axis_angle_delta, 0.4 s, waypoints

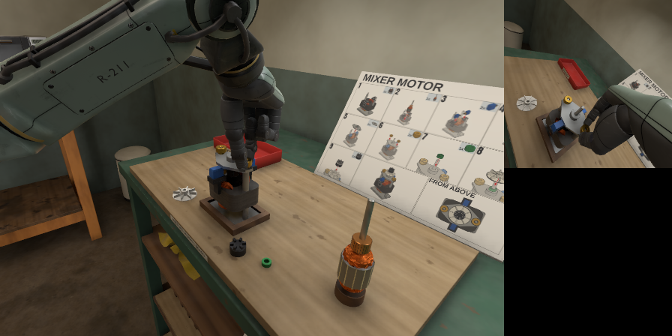R 648 82 156, 0 0 -100, 64 77 0, 4, tips 19 40 148, 21 73 149, 9 53 77, -13 50 70. Camera 524 -346 350, 27 86 -43, 96 -29 2

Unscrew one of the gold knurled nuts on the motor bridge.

position: 0.1 0.1 0.1; rotation: 0.01 0.01 1.00 32.3; gripper: 0.0; thumb: 0.2 1.5 -0.5; index: 0.2 -1.2 -0.4; middle: 0.0 0.1 -0.1; ring: 0.0 0.1 -0.2
